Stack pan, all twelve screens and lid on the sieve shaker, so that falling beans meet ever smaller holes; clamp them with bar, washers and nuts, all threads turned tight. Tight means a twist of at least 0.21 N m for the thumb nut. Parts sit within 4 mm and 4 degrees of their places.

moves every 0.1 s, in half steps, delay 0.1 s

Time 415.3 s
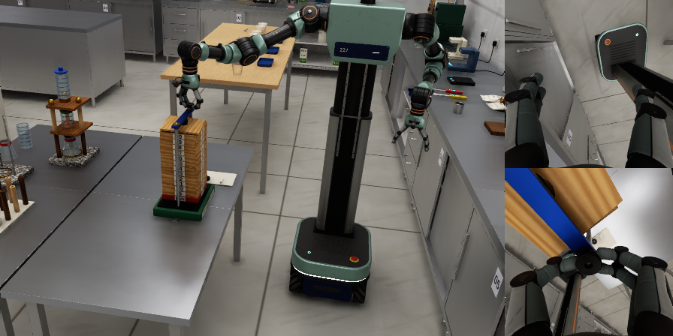C527 R438669718500600500428500569021t500479629i512517630m488516631e492622775 L686716758500600500411500546126t500575645i512426647m488426647e721632824

hold
hold
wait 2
Rt500512493i500489494m500490495
R502496498t500505498i500495498m500496498
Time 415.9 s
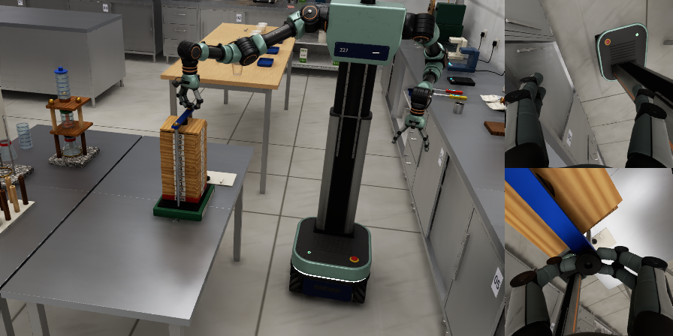C527 R438669718500600500427500568021t500479629i512517630m488516631e492621775 L686716758500600500411500546126t500575645i512426647m488426647e721632824

R502496498500500502500t500499500i500501500m500501500
R502494498t500498500i500502500m500502500
R502478500t500497500i500503500m500503500
R502460500t500496500i500503499m500503499
R504444501500492500500t500490501i500510499m500512499
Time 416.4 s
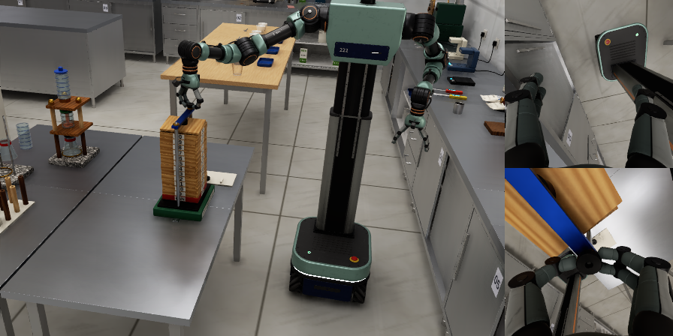C527 R438667718500600500427500568026t500476629i512520631m488519631e492621775 L686716758500600500411500546126t500575645i512426647m488426647e721632824

R503444503500482500500t500493501i500508500
R503458503500478500500t500497500m500508500
R502476502500478500500m500502500
R502488502500486500500
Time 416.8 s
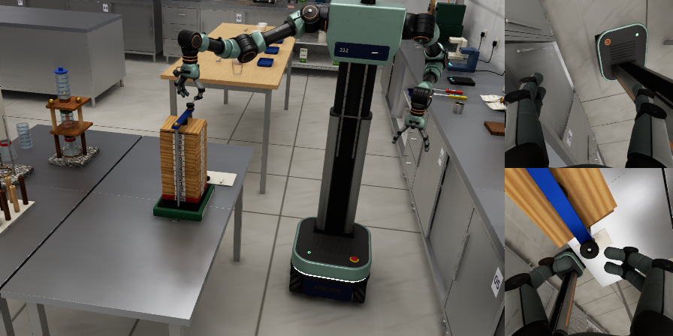C527 R438657718500600500420500561043t500469630i512528630m488529630e491618774 L686716758500600500411500546126t500575645i512426647m488426647e721632824

hold
hold
hold
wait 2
B501500499
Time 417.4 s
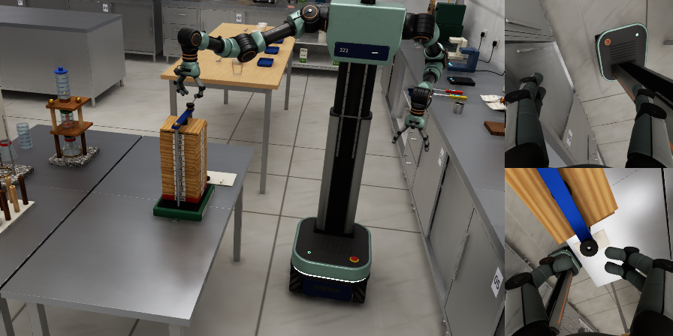C527 R438656718500600500417500556042t500470630i512529631m488529630e491618774 L686716758500600500411500546126t500575645i512426647m488426647e721632824

B505496493
B514488482
B524479469
B534471457
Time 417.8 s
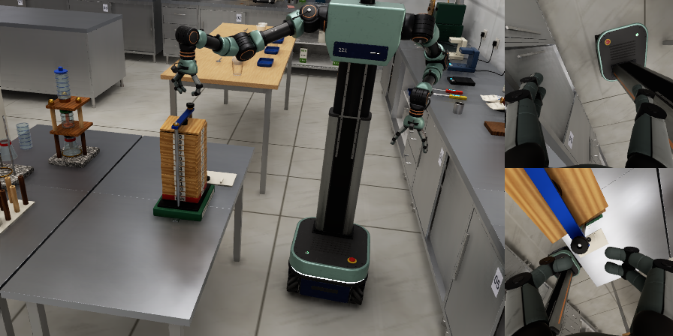C527 R434655722499600499419500559042t500470630i512529631m488529630e488618775 L682716753500600500413500549126t500575645i512426647m488426647e719632820

B540465448
B545461441
B547458437
B548458436
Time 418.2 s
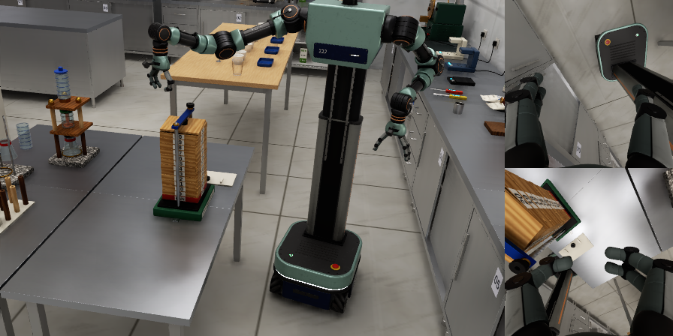C527 R402656739500600500429500571042t500470630i512529631m488529630e468618783 L653716730500600500422500562126t500575645i512426647m488426647e704632793

B547458437
B542463444
B536467451
B529475461
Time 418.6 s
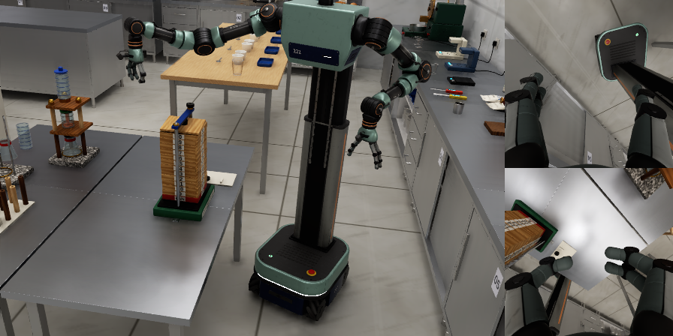C527 R373657764500600500443500582042t500470630i512529631m488529630e445618797 L618716712500600500434500575126t500575645i512426647m488426647e679632764

B520484474
B510492487
hold
hold
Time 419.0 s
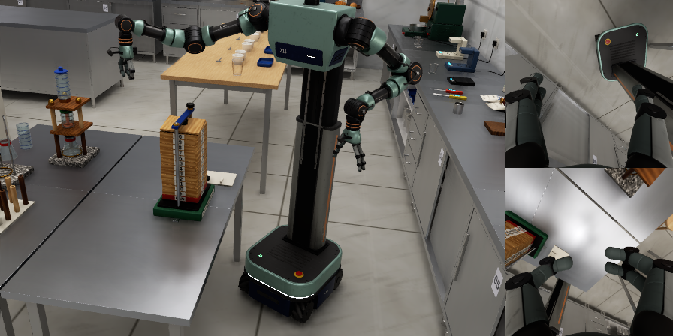C527 R363657776500600500448500586042t500470630i512529631m488529630e436618806 L604716707501600500439500579126t500575645i512426647m488426647e666632751

hold
hold
hold
hold
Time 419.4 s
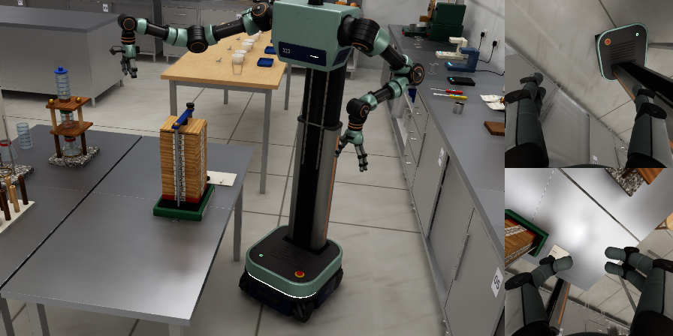C527 R365656776500600500448500586042t500470630i512529631m488529630e436618805 L606716707500600500439500579126t500575645i512426647m488426647e666632752

hold
hold
hold
hold
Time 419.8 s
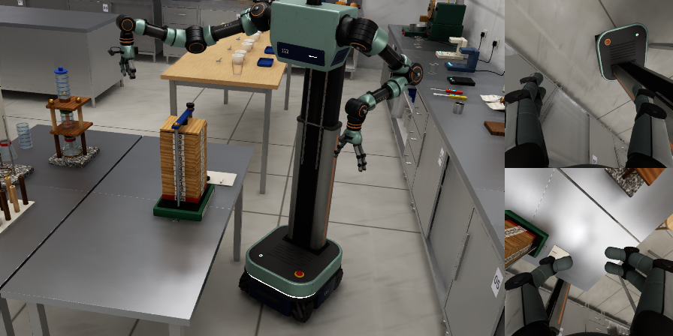C527 R364656775500600500448500586042t500470630i512529631m488529630e436618804 L605716707500600500439500579126t500575645i512426647m488426647e666632752

R515514495500492500500
R531532488500482500500
R547548484500472500500
R560556478500466500500
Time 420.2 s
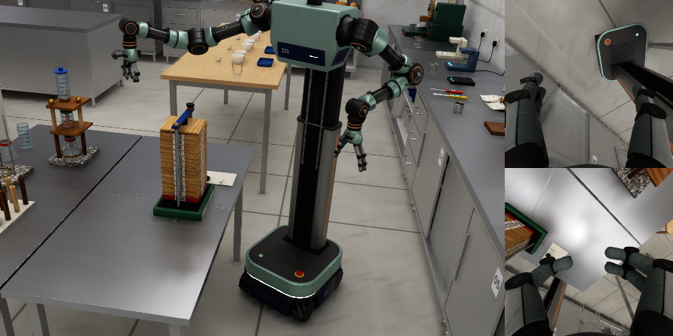C527 R369661774500600500441500581042t500470630i512529631m488529630e437620807 L605716707500600500439500579126t500575645i512426647m488426647e666632752

R566562478500464500500
R569566476500462500500
R567566476498462500500
R565568473498462500500
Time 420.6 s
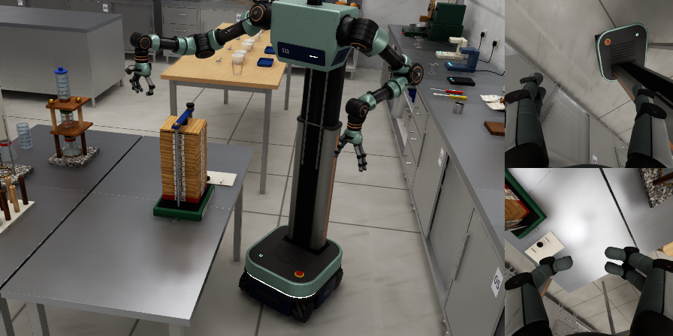C527 R382675769499600501422499562042t500470630i512529631m488529630e443627816 L606716707500600500439500579126t500575645i512426647m488426647e666632752

R565568475500462500500
R567568476500462500500
R569568476500460498500
R566568478500462498500
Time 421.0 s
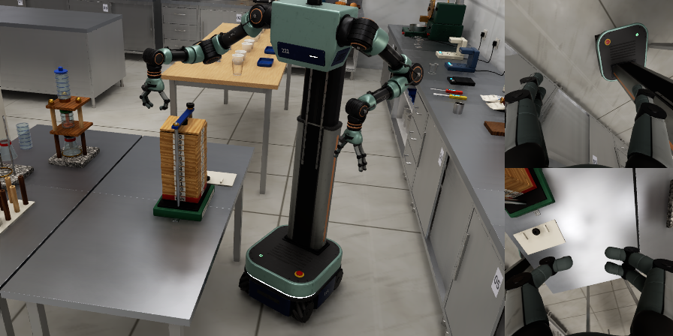C527 R396690764499600500407499538042t500470630i512529631m488529630e450634821 L606716707500600500439500579126t500575645i512426647m488426647e666632752

R566570478500462500500
R567570476498462500500
R567568476500462500500
R564568477500462500500
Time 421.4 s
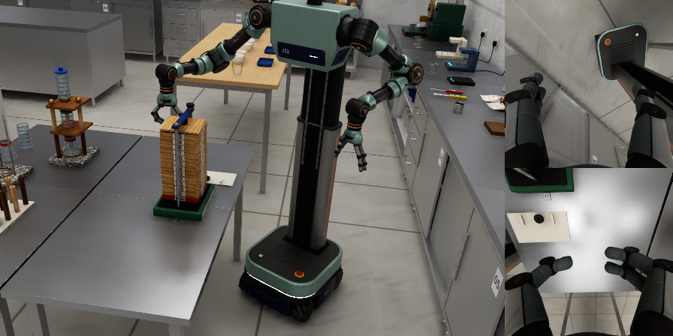C527 R409705759500600500401500510042t500470630i512529631m488529630e459644820 L606716707500600500439500579126t500575645i512426647m488426647e666632752

R566572478500460500500
R566568478500462500500
R566568478500462500500
R567570476500462500500
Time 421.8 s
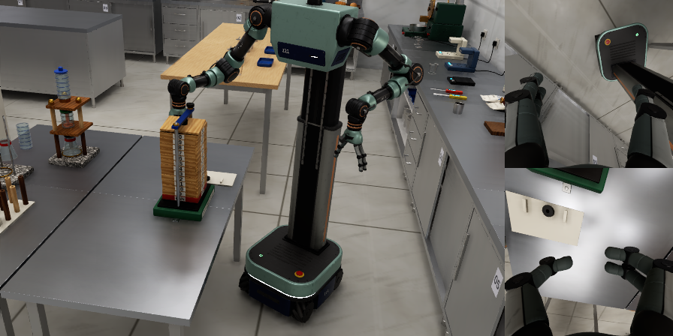C527 R423720754500600500402500481042t500470630i512529631m488529630e471655816 L606716707500600500439500579126t500575645i512426647m488426647e666632752

R564568477500462500500
R564570477500462500500
R566570478500462500500
R564568477500462500500
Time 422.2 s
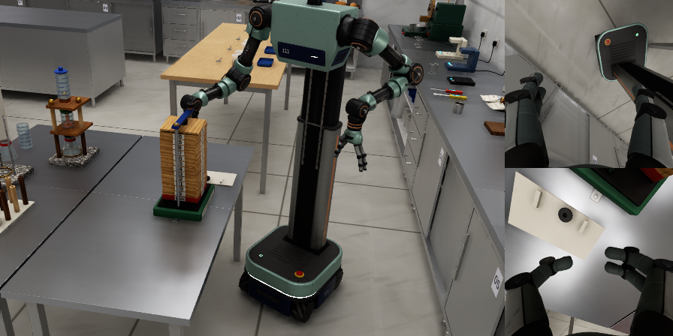C527 R437735749500600500411500455042t500470630i512529631m488529630e485663810 L606716707500600500439500579126t500575645i512426647m488426647e666632752

R564568477500462500500
R560564478500466500500
R549552484500472500500
R533536489498480500500
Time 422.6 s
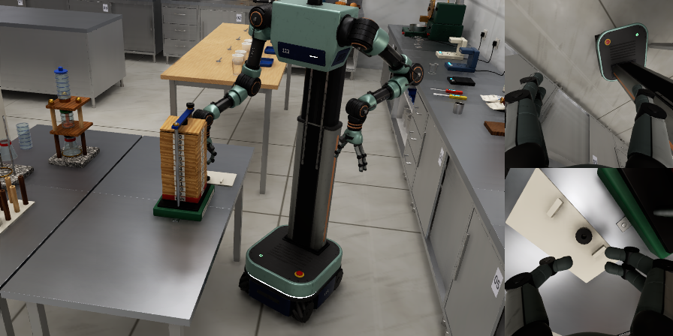C527 R450749744500600501426501433042t500470630i512529631m488529630e497667803 L606716707500600500439500579126t500575645i512426647m488426647e666632752

R517518496498490502500
hold
R500498500500500500500
hold
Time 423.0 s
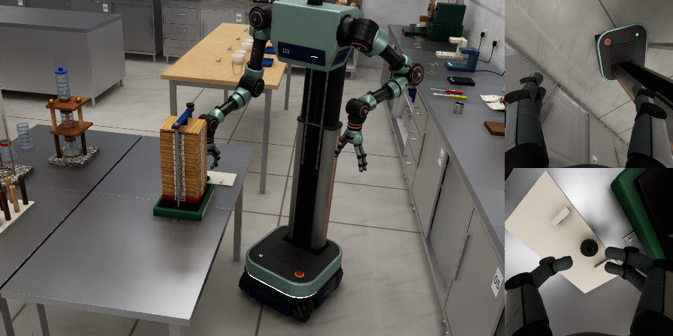C527 R453753743499600500430499428042t500470630i512529631m488529630e501667801 L606716707500600500439500579126t500575645i512426647m488426647e666632752

hold
hold
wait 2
R495500503
hold
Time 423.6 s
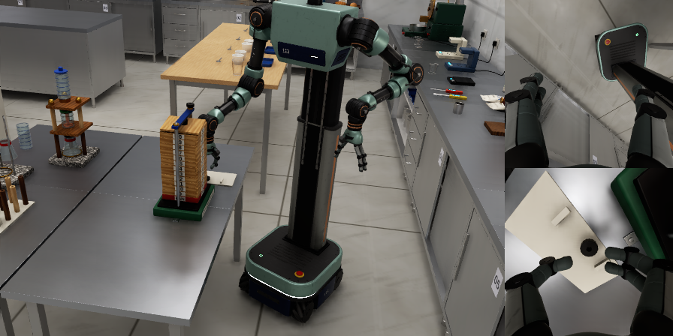C527 R453753743500600500430500428042t500470630i512529631m488529630e500667801 L606716707500600500439500579126t500575645i512426647m488426647e666632752

hold
hold
R500512500
R498526502
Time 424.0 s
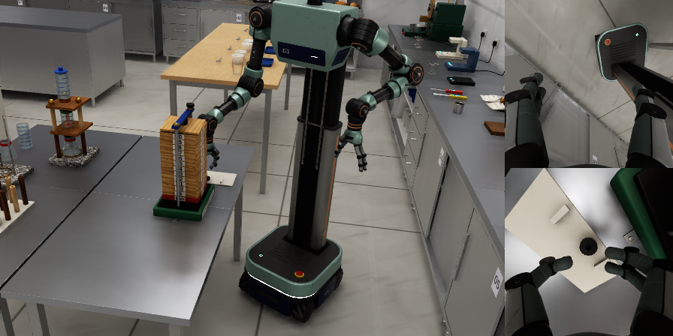C527 R453753743500600500430500428042t500470630i512529631m488529630e500667801 L606716707500600500439500579126t500575645i512426647m488426647e666632752

R498534502
R498536502
R498532500
R500524500
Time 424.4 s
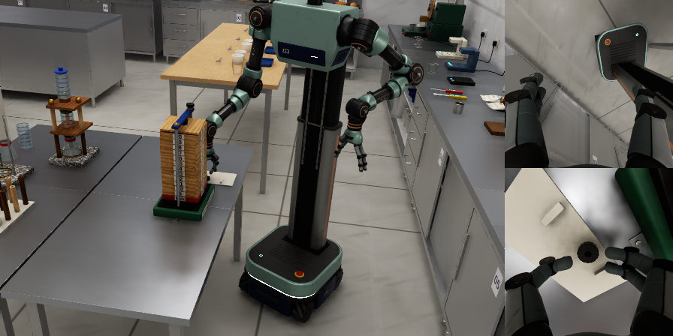C527 R452761743500600500430500428042t500470630i512529631m488529630e499667798 L606716707500600500439500579126t500575645i512426647m488426647e666632752

R500518500
R500512502
R500508500
R500506500
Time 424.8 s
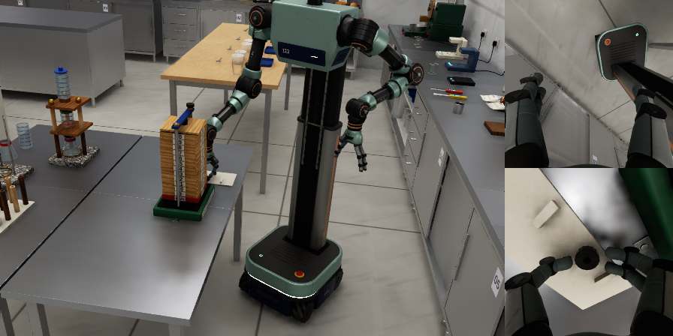C527 R452764743500600500430500428042t500470630i512529631m488529630e497667796 L606716707500600500439500579126t500575645i512426647m488426647e666632752

R502504500
hold
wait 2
R500500502t500505500i500496500m500496500
Rt500506500i500495500m500495500
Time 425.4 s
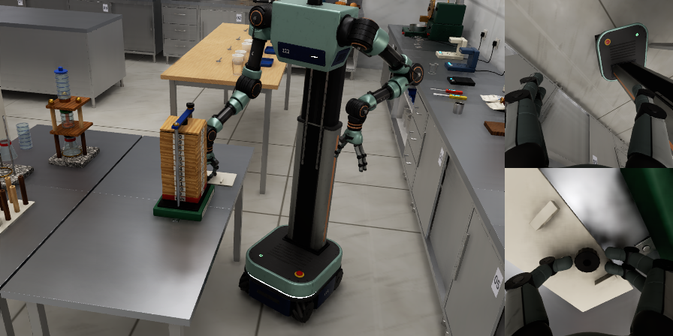C527 R452765743500600500430500428042t500470630i512529631m488529630e497667795 L606716707500600500439500579126t500575645i512426647m488426647e666632752

Ri500495500
Rt500503500i500495500m500495500
R500498500t500502500i500495500m500495500
Rt500502500i500495500m500495500
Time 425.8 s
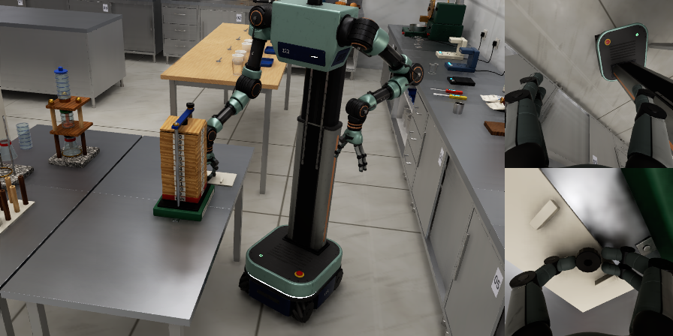C527 R452765743500600500430500428031t500475630i512523631m488524630e497667795 L606716707500600500439500579126t500575645i512426647m488426647e666632752

Rt500503500i500495500m500495500
Rt500503500i500495500m500495500
Rt500498500i500501500m500495501
Rm500495500
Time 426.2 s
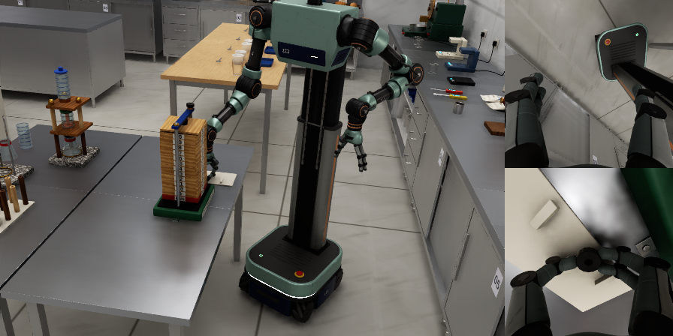C527 R452765743500600500430500428025t500477630i512519631m488518630e497667795 L606716707500600500439500579126t500575645i512426647m488426647e666632752

Rt500501499i500498499m500500499
Rt500505498i500496499m500500499
Rt500508497i500494498m500499498
Rt500505498i500496498m500498499
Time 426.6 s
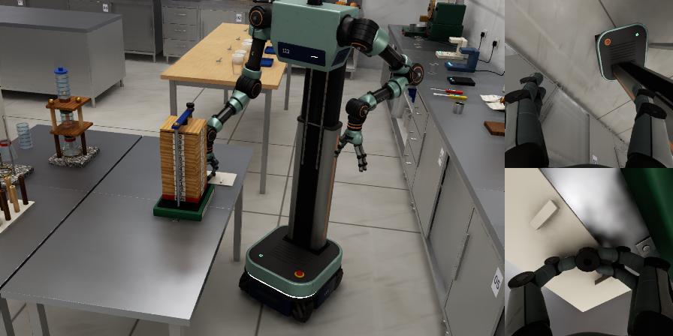C527 R452765743500600500430500428024t500476630i512519631m488516630e497667795 L606716707500600500439500579126t500575645i512426647m488426647e666632752

R500494500i500495498
R500476500
R496452501500498500500t500504498m500497499
R483430502500488500500t500505498i500494498
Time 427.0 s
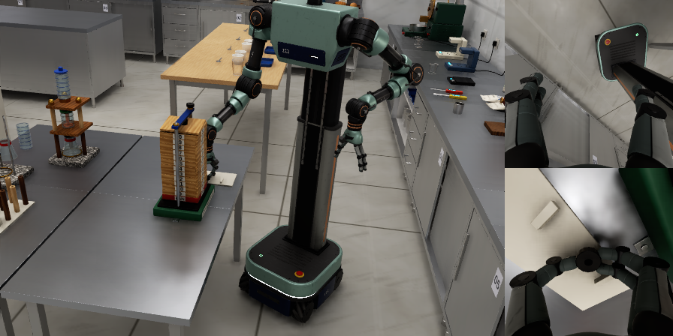C527 R452763743500600500430500428023t500478629i512519631m488516630e498667796 L606716707500600500439500579126t500575645i512426647m488426647e666632752

R469418503500478500500
R454418502500470500500t500506498m500496499
R448426503500466498500i500493498
R445430500500464498500t500507497i500493497
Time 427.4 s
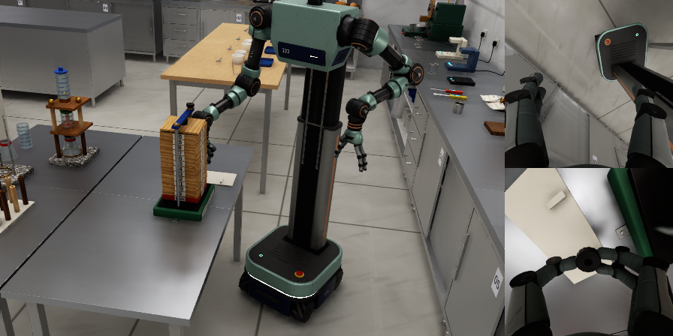C527 R446748744500600500441500419022t500478629i512519631m488516630e495666802 L606716707500600500439500579126t500575645i512426647m488426647e666632752

R443430500500462500500m500496498
R444432502500464500500
R446430503500464500500
R446430503500464500500
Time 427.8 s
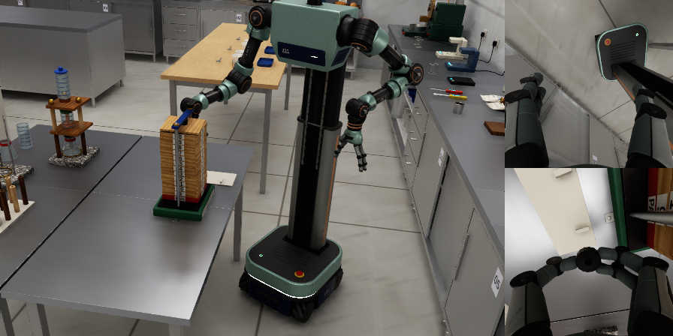C527 R434733744500600500465500406022t500478629i512518631m488515630e484663805 L606716707500600500439500579126t500575645i512426647m488426647e666632752

R446432503502464500500
R444430502502464500500
R446432503500464500500
R444430502498464500500
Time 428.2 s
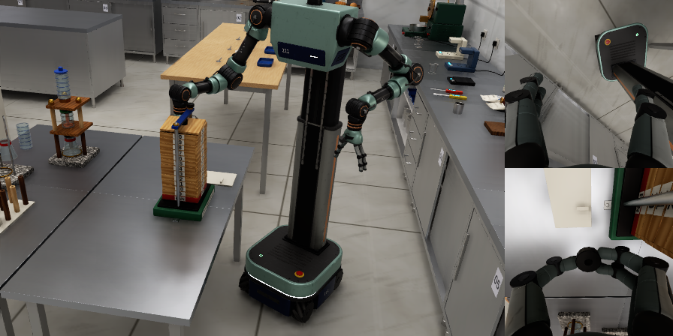C527 R423719744500600501491501400022t500478629i512518631m488515630e474659805 L606716707500600500439500579126t500575645i512426647m488426647e666632752

R446430503500464500500
R448432503500464500500
R446430503500464500500
R446432503500464500500
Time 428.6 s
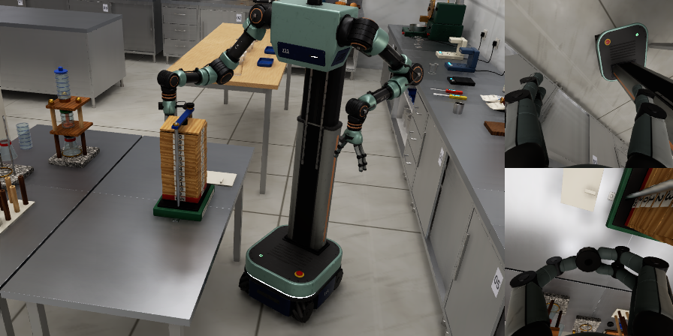C527 R411704744500600500518500402022t500478629i512518631m488515630e463652804 L606716707500600500439500579126t500575645i512426647m488426647e666632752

R446428503500464500500
R446430503500464500500
R447430501500464500500
R448430503502464500500
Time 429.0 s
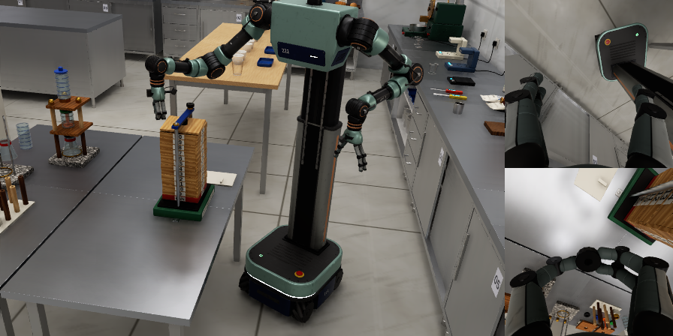C527 R399690745500600500543500410022t500478629i512518631m488515630e454645801 L606716707500600500439500579126t500575645i512426647m488426647e666632752

R448430503502464500500
R448432503500464502500t500506498i500492496
R446430503500464502500
R448428503500464500500
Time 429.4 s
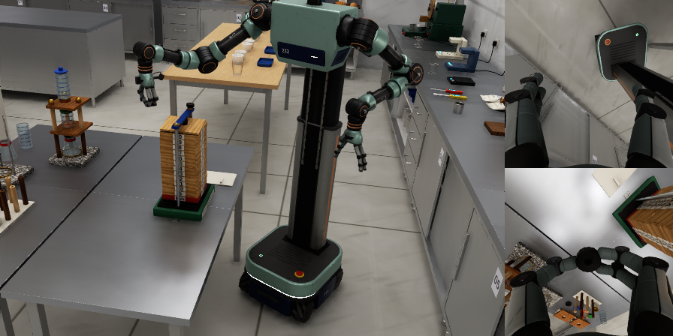C527 R388676745500600500565500424022t500478629i512518631m488515630e446637794 L606716707500600500439500579126t500575645i512426647m488426647e666632752

R452434502500466500500
R463446502500472502500
R473462500500480502500
R487478501
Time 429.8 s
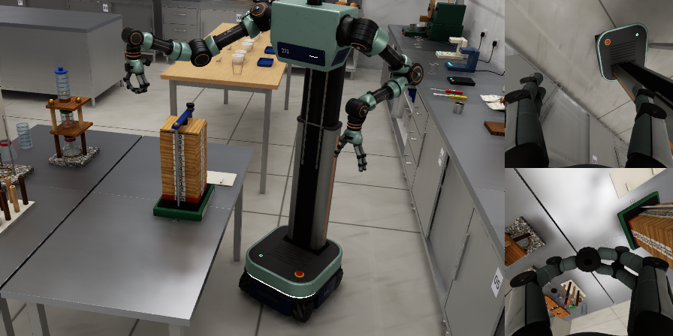C527 R377662745500600500581500442022t500478630i512518630m488515630e440627787 L606716707500600500439500579126t500575645i512426647m488426647e666632752

R498490502502496500500
hold
hold
hold
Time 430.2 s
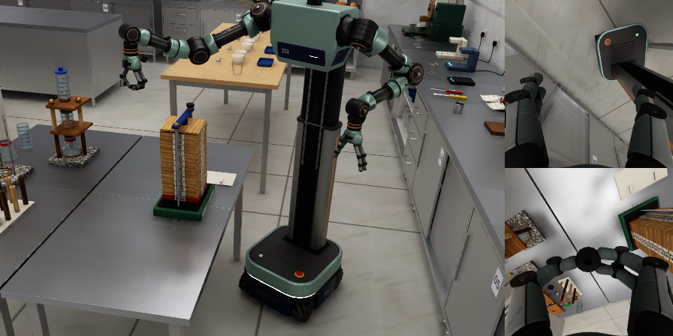C527 R375660745500600501584500446022t500478630i512518630m488515630e440625785 L606716707500600500439500579126t500575645i512426647m488426647e666632752

hold
hold
R506496501
hold
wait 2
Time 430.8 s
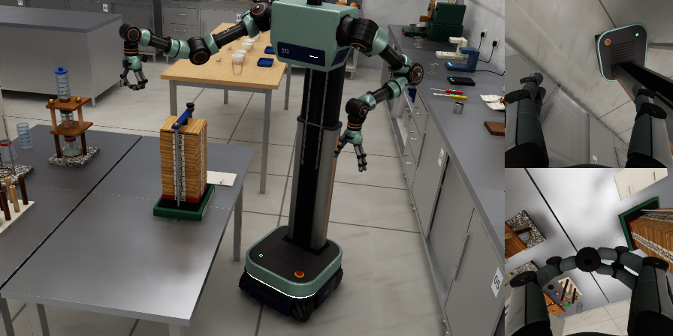C527 R376660745500600501584500446022t500478630i512518630m488515630e440625785 L606716707500600500439500579126t500575645i512426647m488426647e666632752

B499500504
B494498515
B488496531
B482494546
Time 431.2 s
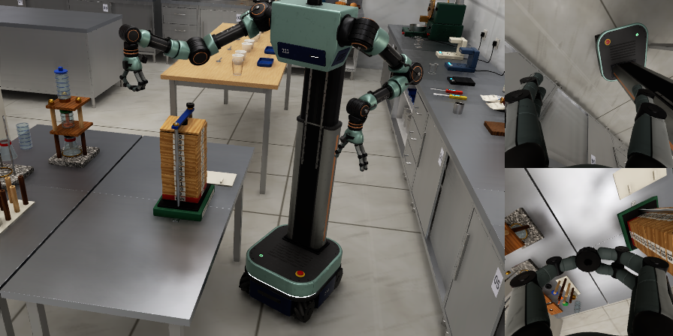C527 R377660741500600501586500448022t500478630i512518630m488515630e440625784 L608716709500600500437500578126t500575645i512426647m488426647e667632754

B478493557
B474492567
B472491572
B473491571
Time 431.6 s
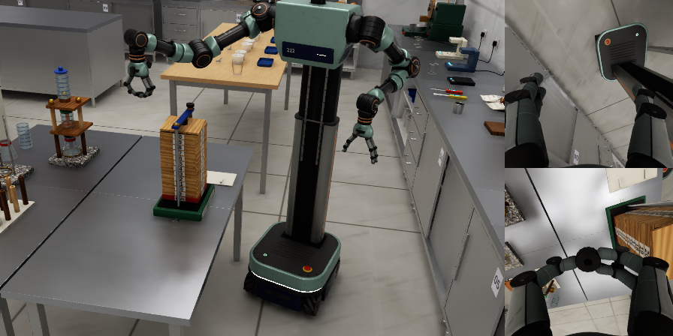C527 R389660718500600501593500464022t500478630i512518630m488515630e442626772 L622716727500600500424500565126t500575645i512426647m488426647e671632780

B475491567
B478493558
R498500498498500500500 B482494549
B488496533
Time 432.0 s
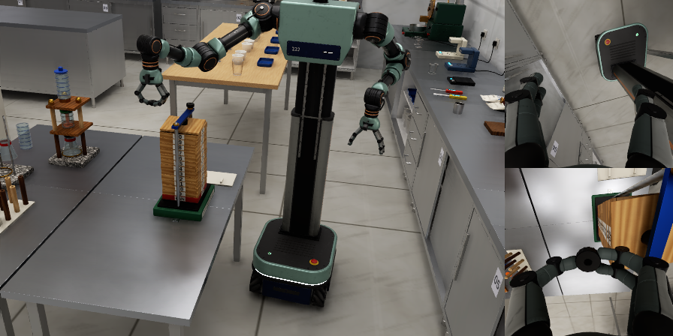C527 R405660696500600501598500482022t500478630i512518630m488515630e449625758 L633716749500600500413500550126t500575645i512426647m488426647e671632811

B494498517
hold
hold
hold
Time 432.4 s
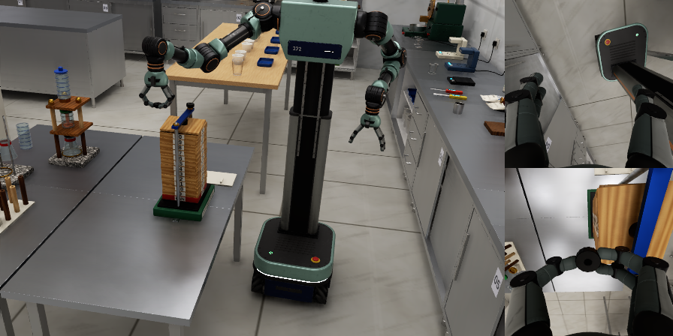C527 R410660691500600500599500486022t500478630i512518630m488515630e451625754 L635716754500600500411500546126t500575645i512426647m488426647e670632820

hold
hold
hold
hold
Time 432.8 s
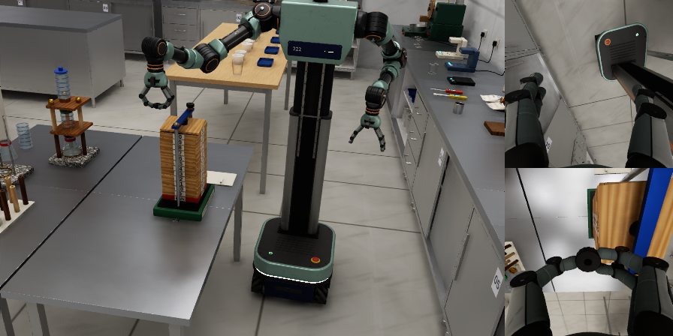C527 R410660691500600500599500486022t500478630i512518630m488515630e451626755 L634716753500600500411500546126t500575645i512426647m488426647e670632820

hold
hold
R513498488500494500500
R526498473500486500500
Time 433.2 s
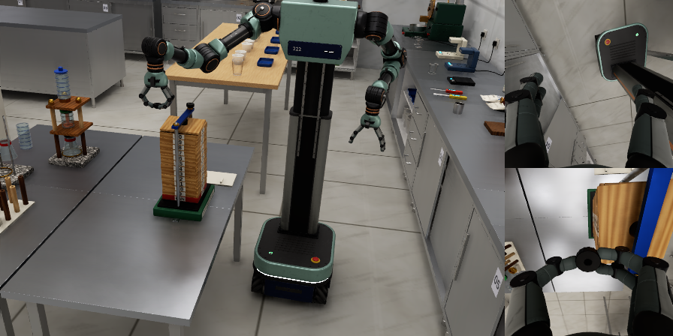C527 R410660691500600500599500487022t500478630i512518630m488515630e451626755 L634716753500600500411500546126t500575645i512426647m488426647e670632820

R540498458500476502500
R550500448500470502500
R556500441500468500500
R559500437500468500500
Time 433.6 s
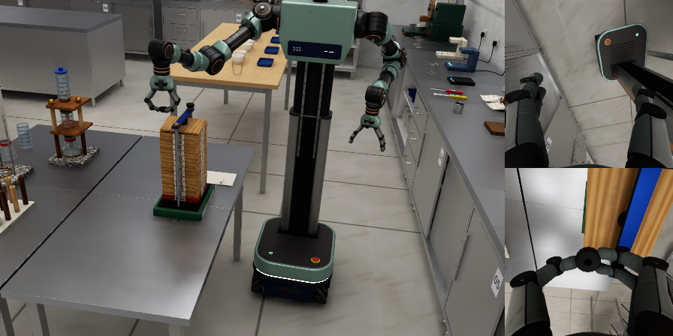C527 R418660681500600500600500505022t500478630i512518630m488515630e456626748 L634716753500600500411500546126t500575645i512426647m488426647e670632820

R557500437500468500500
R549500443500470500500
R540498456498476500500
R529498470498484502500
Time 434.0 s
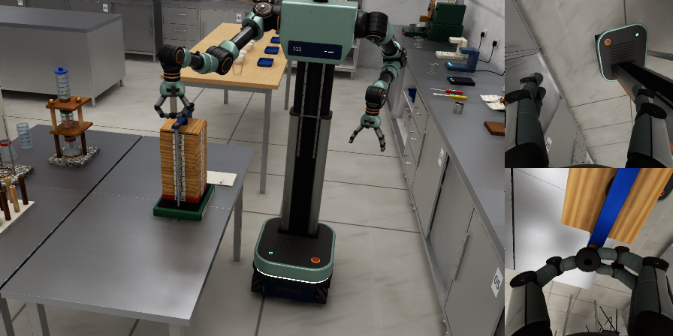C527 R429661668500600500596500527022t500478630i512518630m488515630e465623737 L635716753500600500411500546126t500575645i512426647m488426647e670632820

R515498487500490502500
R505498497500496500500
hold
hold
